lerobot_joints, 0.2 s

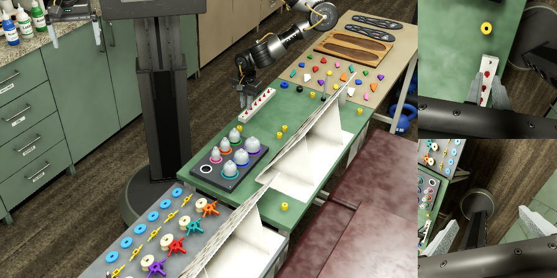R joints 130 37 -106 140 -71 27 -167, 365 -230 492, 0 0 -100, 0 -100 0, 110. L joints 36 57 -106 126 -44 -57 96, 166 318 64, 0 0 -100, -67 -74 0, 17. Torso joints 918. Base. Camera 1623 23 1125, -77 8 -64, 12 99 -2
{"right_j1.pos": 129.9, "right_j2.pos": 37.4, "right_j3.pos": -105.7, "right_j4.pos": 140.4, "right_j5.pos": -71.3, "right_j6.pos": 27.0, "right_j7.pos": -166.9, "right_grip.pos": 100, "left_j1.pos": 36.2, "left_j2.pos": 57.2, "left_j3.pos": -106.2, "left_j4.pos": 126.3, "left_j5.pos": -43.9, "left_j6.pos": -56.6, "left_j7.pos": 96.2, "left_grip.pos": 16, "t1.pos": 918.4, "forward.pos": 0.0, "left.pos": 0.0, "turn_left.pos": 0.0}

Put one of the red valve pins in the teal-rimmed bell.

{"right_j1.pos": 129.8, "right_j2.pos": 37.4, "right_j3.pos": -105.7, "right_j4.pos": 140.3, "right_j5.pos": -71.3, "right_j6.pos": 27.0, "right_j7.pos": -166.9, "right_grip.pos": 100, "left_j1.pos": 35.0, "left_j2.pos": 56.7, "left_j3.pos": -105.9, "left_j4.pos": 124.3, "left_j5.pos": -41.4, "left_j6.pos": -56.2, "left_j7.pos": 93.6, "left_grip.pos": 13, "t1.pos": 918.4, "forward.pos": 0.0, "left.pos": 0.1, "turn_left.pos": 0.0}
